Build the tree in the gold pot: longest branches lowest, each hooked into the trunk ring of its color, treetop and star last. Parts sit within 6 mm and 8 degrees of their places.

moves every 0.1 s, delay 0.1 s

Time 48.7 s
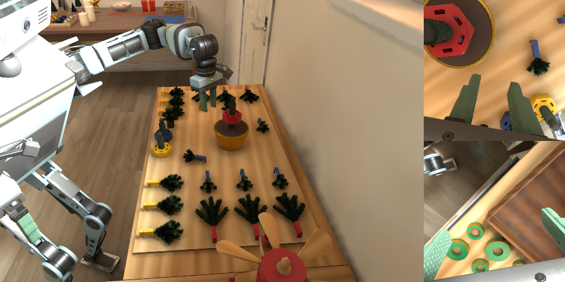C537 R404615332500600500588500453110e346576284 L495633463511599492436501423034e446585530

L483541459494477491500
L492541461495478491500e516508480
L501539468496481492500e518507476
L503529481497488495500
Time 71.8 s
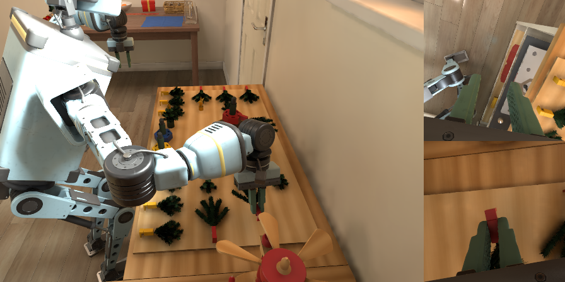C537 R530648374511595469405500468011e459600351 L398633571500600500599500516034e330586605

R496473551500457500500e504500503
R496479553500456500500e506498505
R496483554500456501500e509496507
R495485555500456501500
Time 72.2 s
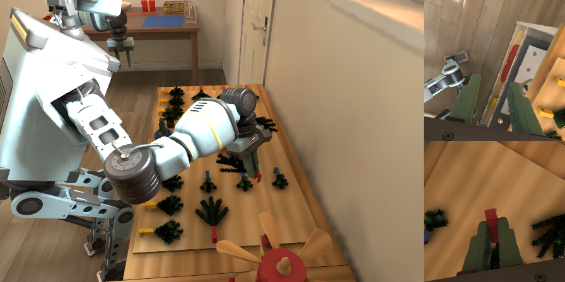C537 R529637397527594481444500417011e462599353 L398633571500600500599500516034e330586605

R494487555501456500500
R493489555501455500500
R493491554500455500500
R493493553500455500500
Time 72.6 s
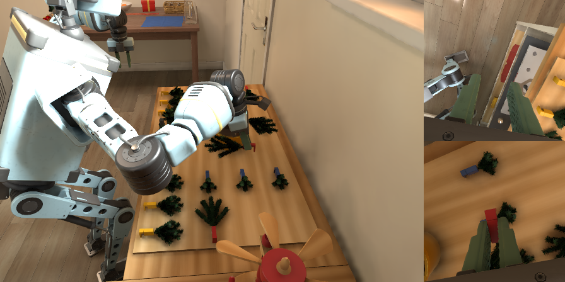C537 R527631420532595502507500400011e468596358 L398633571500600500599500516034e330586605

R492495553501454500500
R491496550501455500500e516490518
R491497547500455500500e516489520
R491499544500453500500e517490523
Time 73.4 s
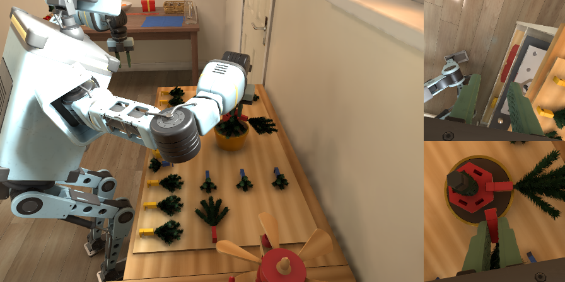C537 R521630459504595532599500486011e482590375 L398633571500600500599500516034e330586605

R498506505500485500500
hold
R500501499
R500500499500500499500
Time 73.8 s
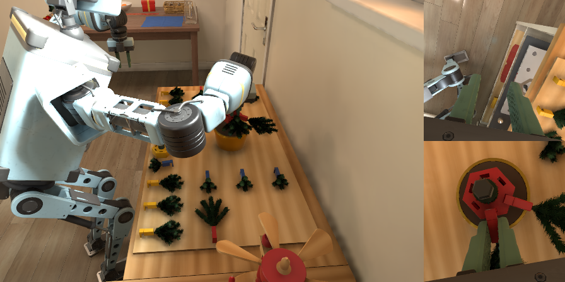C537 R520632461497595533600501506011e483591377 L398633571500600500599500516034e330586605

hold
R500500500500500500500
hold
R500503499500500503500
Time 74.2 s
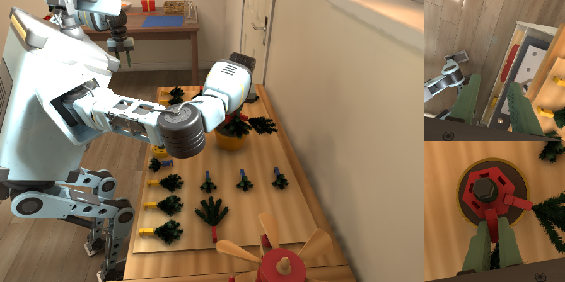C537 R520632461498595533600500506011e483591377 L398633571500600500599500516034e330586605

R500505498500500504500
R500505499500500503500
R500504500
R500506500
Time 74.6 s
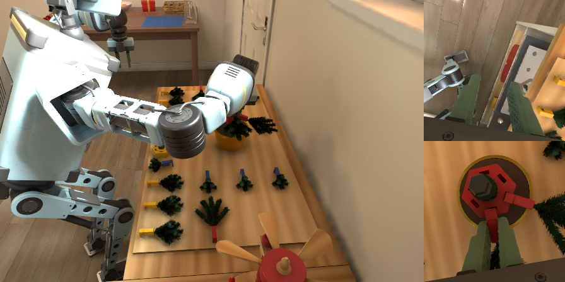C537 R520634460494594533600504506011e483591377 L398633571500600500599500516034e330586605

R500507500
R500505500
hold
hold
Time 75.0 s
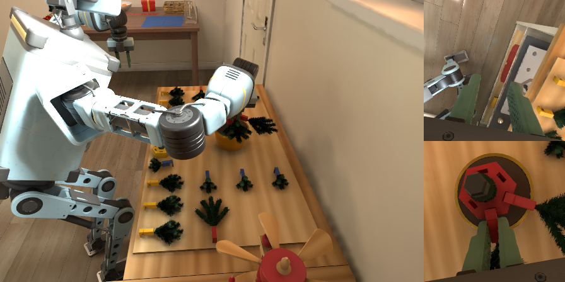C537 R520636461494594533600504506011e483592377 L398633571500600500599500516034e330586605

hold
R499507500
R499512500
R500510500
R500505500500500500513
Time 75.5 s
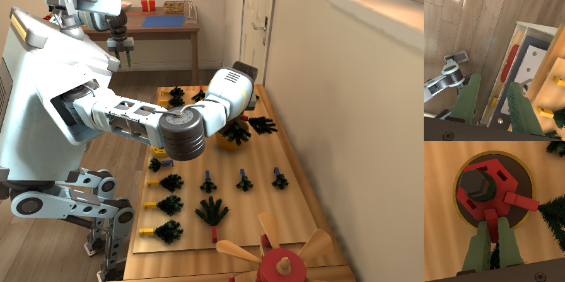C537 R520640461494594533600504506011e483593377 L398633571500600500599500516034e330586605

hold
hold
hold
R500499500500500500510
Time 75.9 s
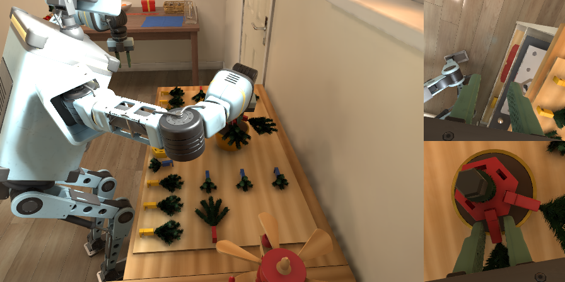C537 R520640461494594533600504506024e483593377 L398633571500600500599500516034e330586605

R500494498
R499486495500501500500
R497471486500505500500
R495459476500511500500
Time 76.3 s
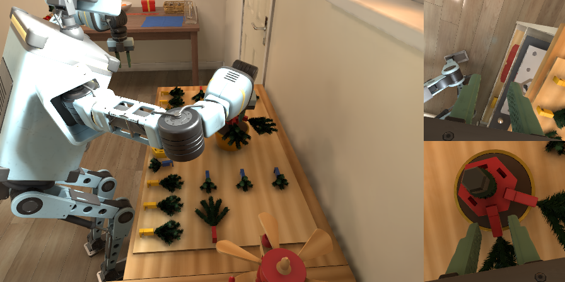C537 R519634458495594533600504503034e482592374 L398633572500600500599500516034e330586605

R494462463500524500500
R493474452500537500500
R494486447500543500500
R494495447500545500500
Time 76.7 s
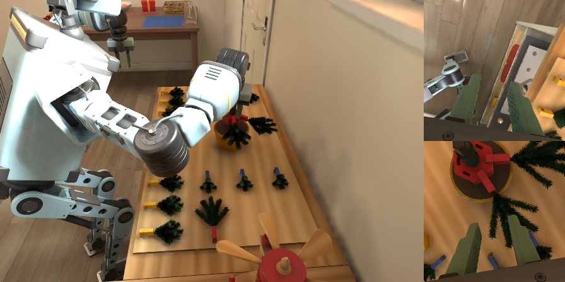C537 R516622439512594532590503456034e470594360 L398633571500600500599500516034e330586605

R494502447499545500500
R493506446499545501500e468519475 Le500500501
R493509445499545501500
R493512446499545500500
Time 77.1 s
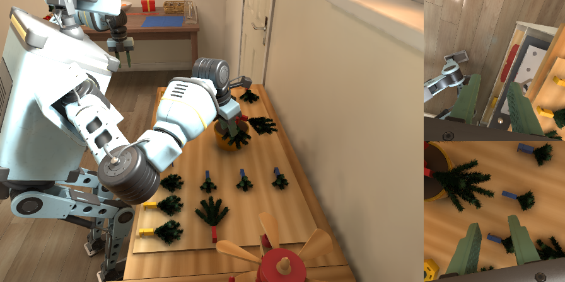C537 R513623415529594517542503409034e455602349 L398633571500600500599500516034e330586605

R492515446499546501500
R492516447499546501500
R492518448499546501500
R491520449499546500500
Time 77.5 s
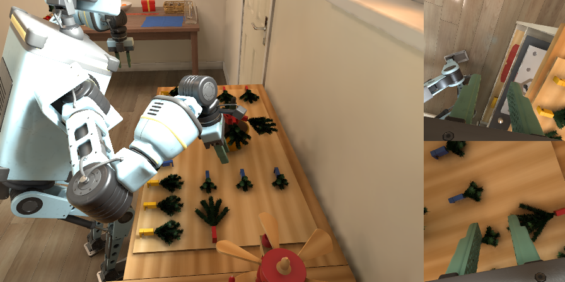C537 R508630392532595494475502403034e442606343 L398633571500600500599500516034e330586605

R490523452499546501500
R490525455499547501500e481485493 Le500501500
R491527460499547501500e488481495
R491530465499546501500e494493497
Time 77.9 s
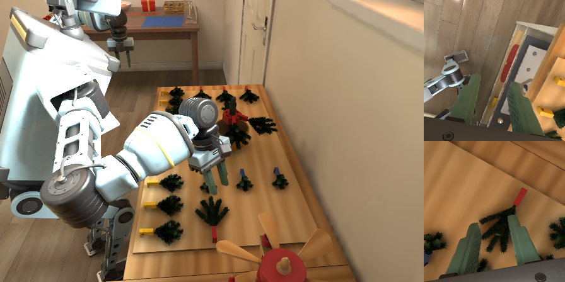C537 R504641373519595474418500442034e433601340 L398633571500600500599500516034e330586605

R492534473500543500500
R494536481500537500500
R496528490500523501500
R498518497500510500500
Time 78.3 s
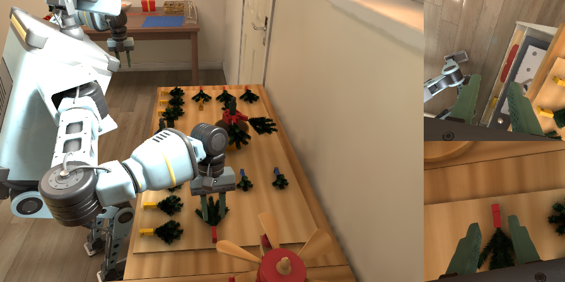C537 R501655364503595468400500491034e434601340 L398633571500600500599500516034e330586605

R499508500
hold
hold
R501508500
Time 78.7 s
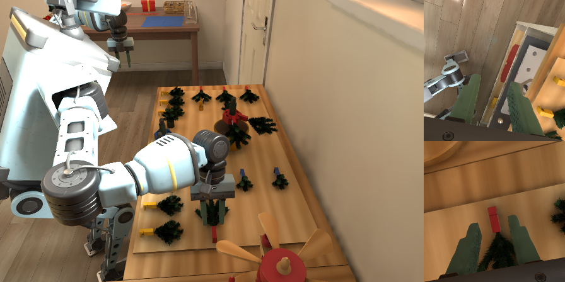C537 R500657364502595468400500493034e434601340 L398633571500600500599500516034e330586605

R502516500e503503501
R502522500e504505501
R501524500
R500519500500500500500
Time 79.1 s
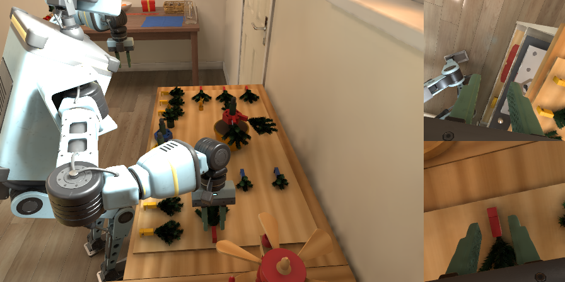C537 R501666364502595468400500493034e436602341 L398633571500600500599500516034e330586605

R500511500500500500466
R500504500
hold
hold
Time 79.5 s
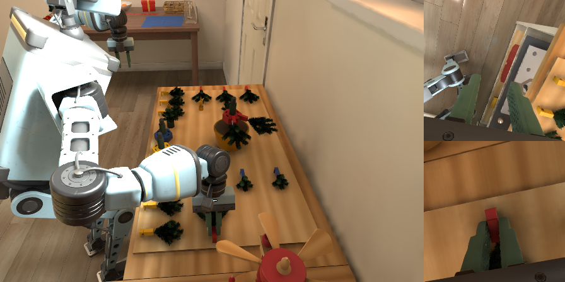C537 R501669364502595468400500493011e436602341 L398633571500600500599500516034e330586605

R500499500
R500494500
R499485501500498500500
R495468507500491500500
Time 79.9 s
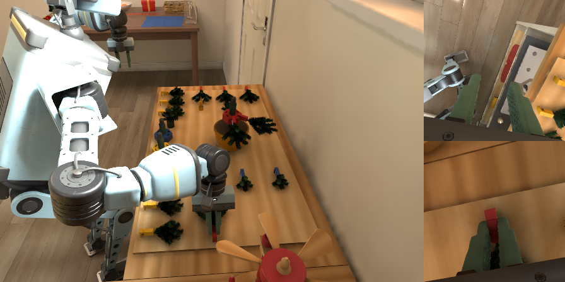C537 R501666364503595468400500492011e435601341 L398633571500600500599500516034e330586605

R490454517500483500500e490500498
R487450532500474500500e494497499
R487454547500468501500e506491502
R490463558500465501500
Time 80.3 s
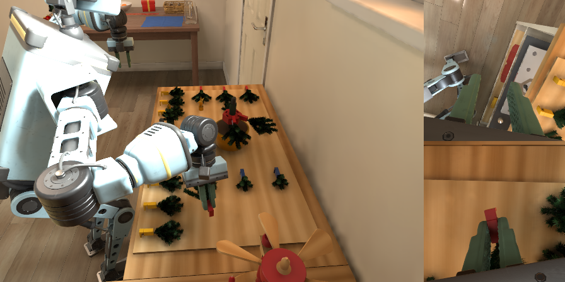C537 R496646377514594470409500458011e433599340 L398633571500600500599500516034e330586605

R493471566500464501500
R496477570500465500500
R499481573500465500500
R502484573501465501500
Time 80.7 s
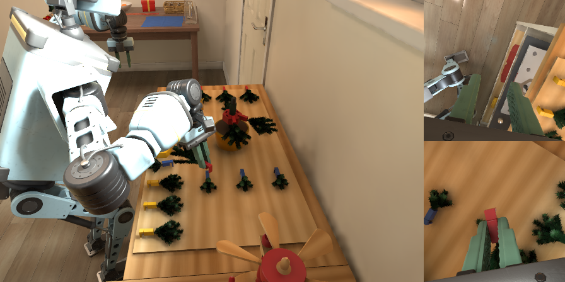C537 R495635406527594481443499418011e451597347 L398633571500600500599500516034e330586605

R504487574501465501500
R507490573501465500500
R510492573500464500500
R513494572501463500500e540495545
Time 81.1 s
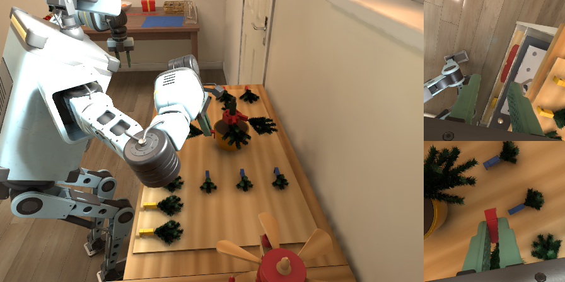C537 R499630438532595497493499400011e474596365 L398633571500600500599500516034e330586605

R516498568501463499500e531495541
R520502558501463499500e522497534
R521506546501466500500
R517507527501476499500
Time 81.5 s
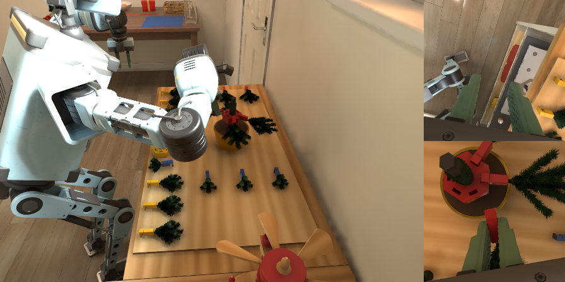C537 R508630463528595514545500411011e486594380 L398633572500600500599500516034e330586605

R510507510501487499500
R504505502
hold
R501500499500500500500
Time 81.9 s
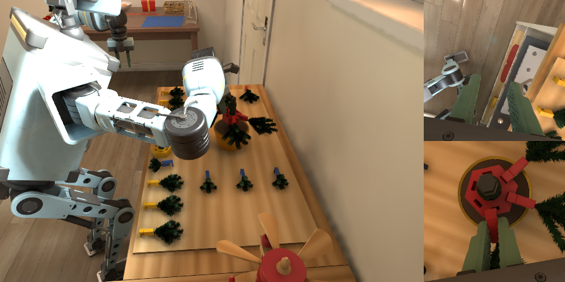C537 R510633466527595518555500417011e486595381 L398633571500600500599500516034e330586605

hold
hold
R501502499502501502500
R501504498504501503500
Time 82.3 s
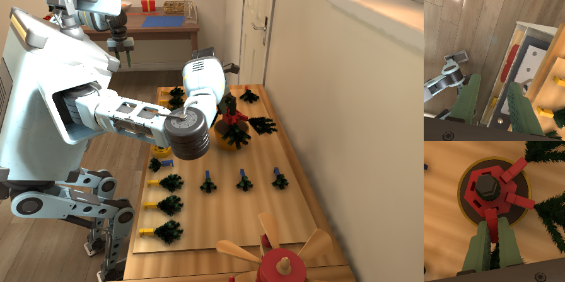C537 R510633466526595519555502417011e486596380 L398633571500600500599500516034e330586605

R501504498503500503500
R500504499
R499506500
R499507501
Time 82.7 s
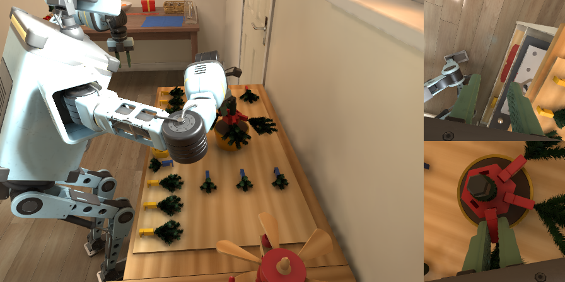C537 R511635465524595522555505417011e485596378 L398633571500600500599500516034e330586605

R500505500
hold
R500500500
hold
R500501500
R500506500
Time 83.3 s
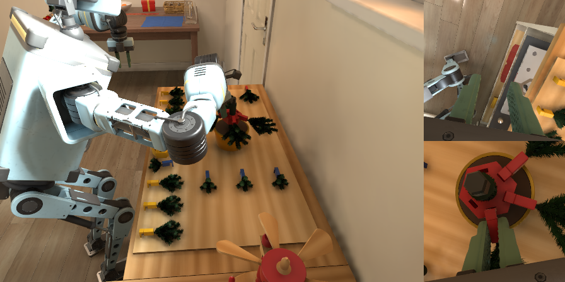C537 R511636465524595522555505417011e485597378 L398633571500600500599500516034e330586605

R500512500
R500510500
R500505500500500500513
hold
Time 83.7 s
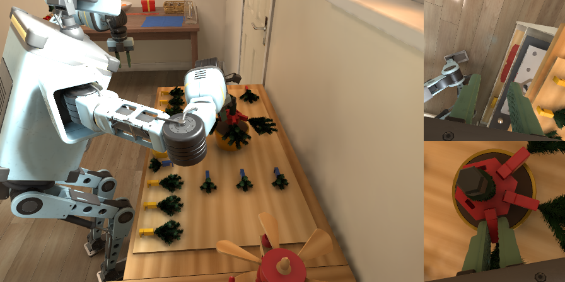C537 R511640465524595522555505417012e484598378 L398633571500600500599500516034e330586605

hold
hold
R500499500500500500510
R500495500
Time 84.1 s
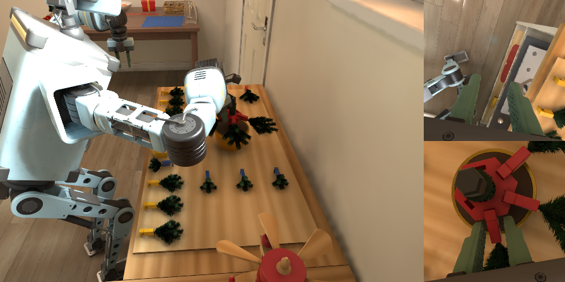C537 R511640465524595522555505417031e484598378 L398633571500600500599500516034e330586605

R498488500500499500500
R488475500499495501500
R477465499497489502500
R466465498493477504500
